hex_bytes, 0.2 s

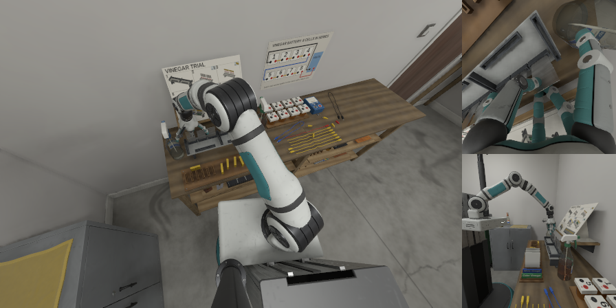R -234 713 591, -8 99 15, -33 -17 93, 0, tips 0 -6 145, 89 -29 145, 6 6 148, -6 7 147, -89 -29 145. Base. Head -5 58. Camera 891, 0 85 53, 100 0 0

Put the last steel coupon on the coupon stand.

8007F386F800800800FFF800800800800800800800800800800800800800800800800800800800800
